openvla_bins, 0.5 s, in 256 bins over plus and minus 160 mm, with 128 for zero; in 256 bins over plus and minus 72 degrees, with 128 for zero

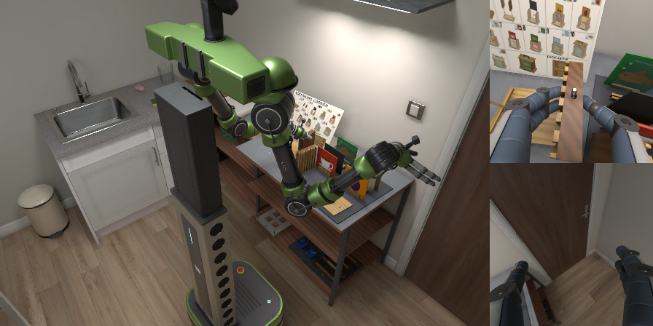R 610 11 1179, 88 34 33, 5 63 -78, 126, tips 0 -75 146, 12 74 147, -12 74 147. L 365 -156 2027, 55 14 83, 73 42 -55, 23, tips 0 20 145, 12 -21 146, -12 -21 146. Base. Camera 1331, -4 -78 -63

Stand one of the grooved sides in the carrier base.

128 128 128 128 128 128 255 128 128 128 128 128 128 128 128 128 128 128 128 128 128 128 89 128 142 131 128 114 130 128 113 130 128 128 128
